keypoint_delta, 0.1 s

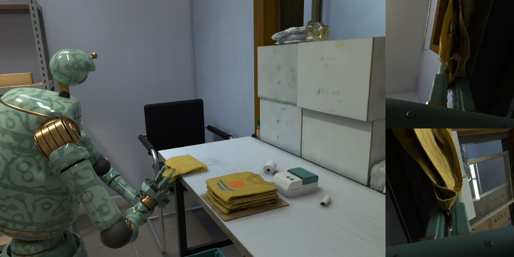R -111 482 1176, 68 -56 46, -53 -82 -21, 7. L -150 494 1292, 51 -86 2, 81 49 31, 7. Base. Camera 1228, -1 24 97, 100 6 0

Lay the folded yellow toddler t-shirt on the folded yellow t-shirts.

R500499500498497499503505501 L497498499501501500508505503 B500500500
